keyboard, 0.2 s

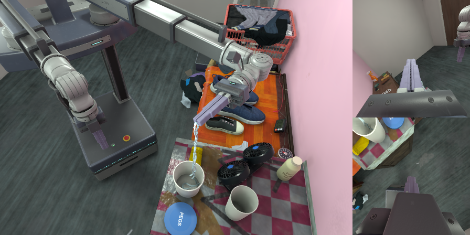R -245 620 357, 11 98 -18, -85 0 -53, 0. L 55 409 305, -72 9 -69, -63 32 71, 1. Camera 912, -1 80 61, 100 1 0

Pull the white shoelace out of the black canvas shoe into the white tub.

L> f27 i4 l4 x1
